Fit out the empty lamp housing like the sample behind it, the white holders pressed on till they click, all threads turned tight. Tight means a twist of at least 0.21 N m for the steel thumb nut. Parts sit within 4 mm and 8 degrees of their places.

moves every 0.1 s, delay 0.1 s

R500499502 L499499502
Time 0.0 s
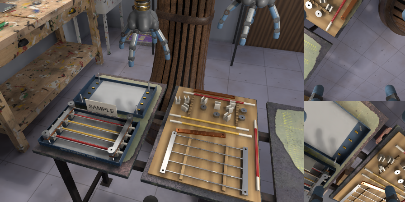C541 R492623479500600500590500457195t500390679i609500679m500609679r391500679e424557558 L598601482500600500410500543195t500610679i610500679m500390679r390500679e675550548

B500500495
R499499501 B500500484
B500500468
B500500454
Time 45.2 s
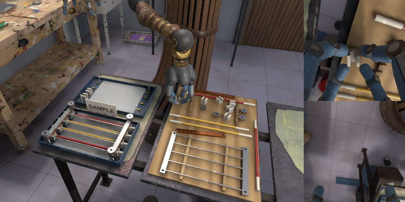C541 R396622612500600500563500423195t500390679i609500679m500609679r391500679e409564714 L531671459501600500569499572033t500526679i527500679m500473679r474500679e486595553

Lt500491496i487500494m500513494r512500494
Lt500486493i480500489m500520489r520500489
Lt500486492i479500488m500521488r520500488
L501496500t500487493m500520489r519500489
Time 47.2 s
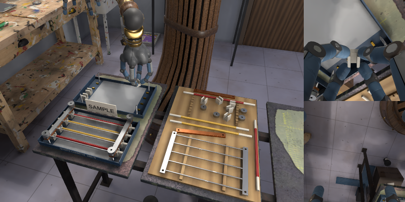C541 R396622612500600500563500423195t500390679i609500679m500609679r391500679e409564714 L481656472501600500517500599026t500522677i524500678m500476677r478500677e465564573

L447499515500476501500r519499490e491475510
L447499514500478500500e493479508
L448499514500481500500e495483506
L448499514500483501500e496486504
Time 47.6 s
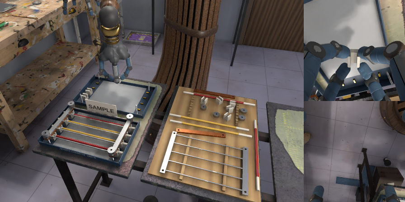C541 R396622612500600500563500423195t500390679i609500679m500609679r391500679e409564714 L458656478501600500481500598026t500522677i524500678m500476677r478500677e461553577

L449499514500485501500e497488503
L456499512500488501500e497491499
L466500510500491501500
L477500507500494501500
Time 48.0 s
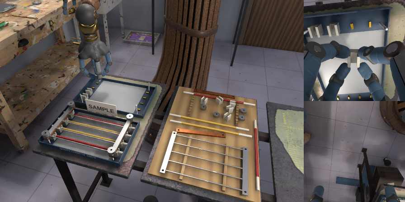C541 R396622612500600500563500423195t500390679i609500679m500609679r391500679e409564714 L435656484501600500460500592026t500522677i524500678m500476677r478500677e459548578

L486499504500495501500
L495499502
hold
hold
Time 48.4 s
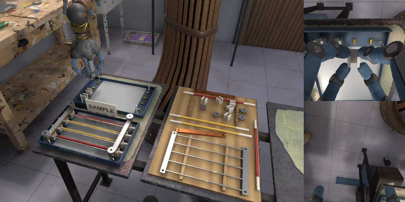C541 R396622612500600500563500423195t500390679i609500679m500609679r391500679e409564714 L428656486501600500453500588026t500522677i524500678m500476677r478500677e459547578

hold
Lm501520489r518499490
hold
L501499499
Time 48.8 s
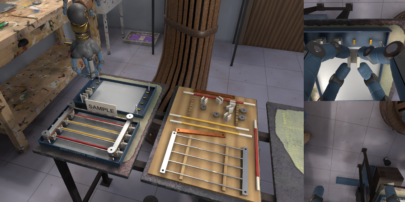C541 R396622612500600500563500423195t500390679i609500679m500609679r391500679e409564714 L428656486500600500453500588026t500522677i524500678m500476677r478500677e459547578

hold
hold
L502499500
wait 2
L502501501499499500500
L502504501499498500500
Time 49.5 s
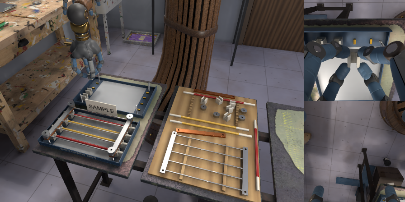C541 R396622612500600500563500423195t500390679i609500679m500609679r391500679e409564714 L428656486500600500453500588026t500522677i524500678m500476677r478500677e459547578

L502509501500497500500
L501513501
L501518501500499500500m499521489
L502520500e502510492
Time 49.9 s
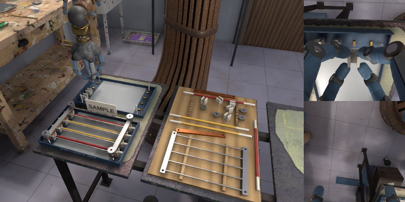C541 R396622612500600500563500423195t500390679i609500679m500609679r391500679e409564714 L428660486500600500450500587026t500522677i524500678m500476677r478500677e459549578

L502518500
L501514500500500501500
L502510500
L502506500
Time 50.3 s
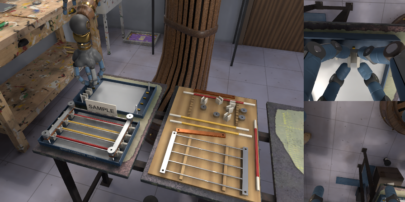C541 R396622612500600500563500423195t500390679i609500679m500609679r391500679e409564714 L428668487501600500450500586026t500522677i524500678m500476678r478500677e460553576

L501504500
L501504500
L501505500
L502506500
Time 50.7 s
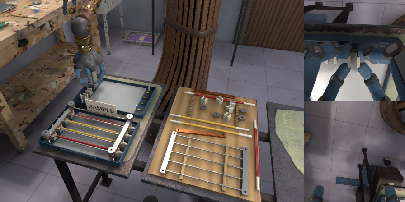C541 R396622612500600500563500423195t500390679i609500679m500609679r391500679e409564714 L428671486500600500450500586026t500522677i524500678m500476677r478500677e461555575

L502509500
L502512500
Li479499488m500522488
Lt500487493i479500489r520500489
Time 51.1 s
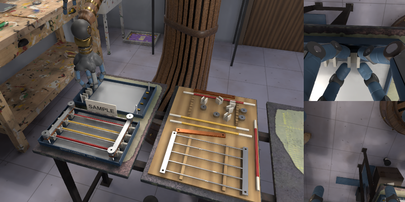C541 R396622612500600500563500423195t500390679i609500679m500609679r391500679e409564714 L428673486500600500450500586026t500522677i523500677m500476677r478500677e462557574

L502502500t500486492i478500487m500523487r521500487
L502498500
L502497500
Li477500487r522500487
